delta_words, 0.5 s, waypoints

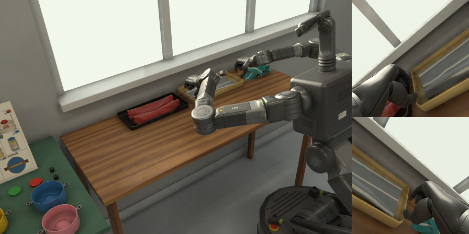R 309 870 1744, -20 94 29, -52 -35 78, 16, tips 15 25 124, 15 69 126, 6 43 74, -10 40 66, -21 39 59. L 38 868 1561, -20 94 29, 52 35 -78, 16, tips 15 -25 124, 15 -69 126, 7 -44 74, -10 -41 66, -21 -39 59. Base. Camera 937, -3 55 83, 100 6 0

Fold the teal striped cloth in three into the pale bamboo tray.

R right 3 up 26 near 2 open 4t500496500i500503500m500500500r500500500l500500500 L right 32 up 38 away 14 tipnear 2 tipright 1 open 6t500504500i500496500m500500500r500500500l500500500 B500500500
